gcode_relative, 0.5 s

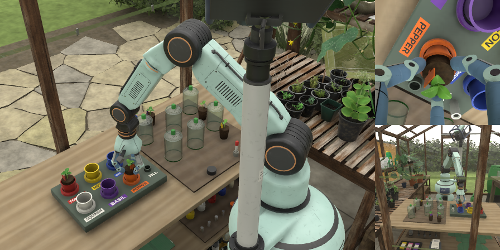R 472 188 96, 0 1 -100, 99 13 0, 36, tips 0 -25 147, 23 13 147, -23 13 147. Base. Camera -423 753 1076, 58 -55 -60, -68 -73 1

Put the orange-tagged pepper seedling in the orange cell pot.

G91 G1 X0.0 Y0.0 Z0.0 A0.0 B0.0 C0.0 S38.8
M100 (thumb) 0.0 -6.5 1.3
M100 (index) 6.6 4.1 1.4
M100 (middle) -7.1 4.3 1.4
